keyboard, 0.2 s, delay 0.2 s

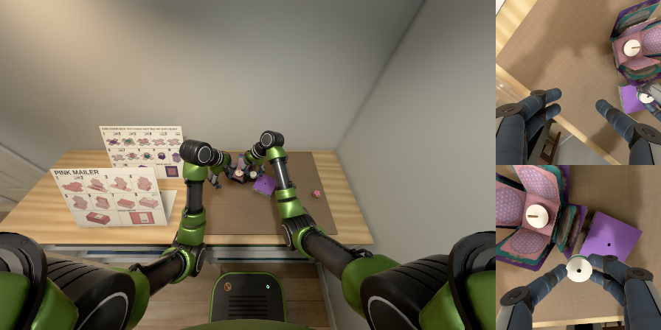R 27 677 478, 1 100 -1, 100 -1 -1, 25, tips 0 -22 145, 12 21 147, -12 20 146. L -102 594 386, 0 100 0, 77 0 64, 45, tips 0 32 146, 12 -30 146, -12 -30 147. Base. Head 0 52. Camera 807, 0 79 62, 100 0 0

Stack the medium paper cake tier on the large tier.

R> a19 f2 w19 q5 x15 L> x1
